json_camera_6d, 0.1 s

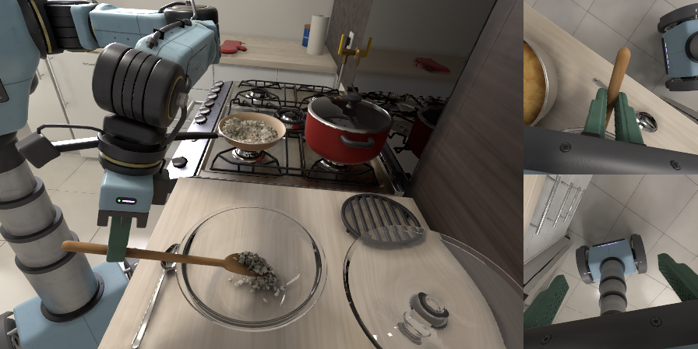R -426 40 337, -7 80 59, -74 35 -57, 110. L -186 93 372, -31 87 37, -34 -47 82, 11. Camera 1383, 7 -80 -59
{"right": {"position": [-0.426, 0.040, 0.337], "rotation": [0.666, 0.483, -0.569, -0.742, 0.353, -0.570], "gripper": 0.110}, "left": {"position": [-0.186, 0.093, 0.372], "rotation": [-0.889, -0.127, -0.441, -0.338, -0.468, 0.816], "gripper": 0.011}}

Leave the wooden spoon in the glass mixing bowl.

{"right": {"position": [-0.426, 0.040, 0.337], "rotation": [0.666, 0.482, -0.569, -0.742, 0.353, -0.570], "gripper": 0.110}, "left": {"position": [-0.178, 0.086, 0.369], "rotation": [-0.843, -0.192, -0.502, -0.408, -0.379, 0.831], "gripper": 0.000}}
